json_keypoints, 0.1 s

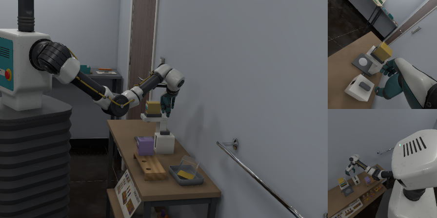R 619 -218 201, 11 -2 -99, 49 87 4, 44, tips 15 18 124, 21 76 125, 4 77 125, -13 79 122, -28 81 109. Base. Camera -830 -1552 751, 71 66 -26, 70 -71 8
{"arm": {"points": [605.9, -215.7, 320.2, 602.9, -245.7, 199.7, 634.5, -189.8, 202.2], "thumb": [15.1, 17.6, 124.3], "index": [21.2, 76.5, 125.4], "middle": [3.8, 77.1, 125.1], "ring": [-12.5, 79.3, 121.8], "little": [-27.7, 80.9, 109.3]}, "base": [0.0, 0.0, 0.000]}

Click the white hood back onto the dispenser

{"arm": {"points": [601.6, -227.1, 276.9, 597.7, -258.8, 156.2, 631.3, -199.3, 158.9], "thumb": [15.1, 15.4, 124.6], "index": [21.2, 77.8, 125.6], "middle": [3.8, 78.1, 125.1], "ring": [-12.5, 80.0, 121.8], "little": [-27.7, 81.3, 109.3]}, "base": [-0.1, 0.0, 0.000]}
